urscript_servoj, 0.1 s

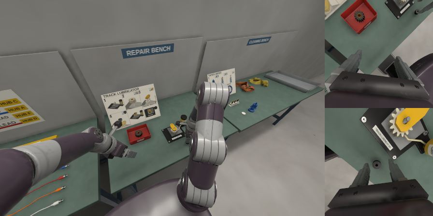R joints 35 27 10 122 14 19 72, 344 -369 60, 8 4 -100, 87 -50 5, 54. L joints -21 -8 10 131 29 32 126, 327 25 225, 19 -34 -92, -80 -59 6, 94. Torso joints 713. Base. Camera 18 -35 735, 68 -30 -67, -40 -92 0
servoj([0.6152, 0.4707, 0.1729, 2.1295, 0.2367, 0.3303, 1.2510]) # right
rq_move(108) # right
servoj([-0.3656, -0.1417, 0.1792, 2.2872, 0.5027, 0.5564, 2.1907]) # left
rq_move(0) # left
set_torso([0.713])
set_base([0.000, 0.000, 0.0000])

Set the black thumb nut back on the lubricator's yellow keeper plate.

servoj([0.5980, 0.4959, 0.1681, 2.1326, 0.0135, 0.3275, 1.3880]) # right
set_base([0.000, 0.000, 0.0001])
